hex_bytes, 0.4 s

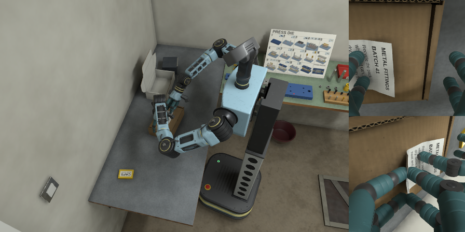R -116 1358 1089, -47 71 -53, -32 -69 -65, 0, tips 18 -5 131, 19 6 132, -19 5 129, -19 -6 130. L -169 1371 982, -7 100 -6, -38 -9 -92, 100, tips 19 58 131, 19 -58 131, -19 -58 131, -19 57 131. Base. Camera 1462, -5 79 61, 100 6 0

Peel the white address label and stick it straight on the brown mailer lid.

7FA806804800800800FFF7EC7FA7FA8007FB8018008008008008008007FC8078138008008001A9800800800800800800800800800800800800800800800
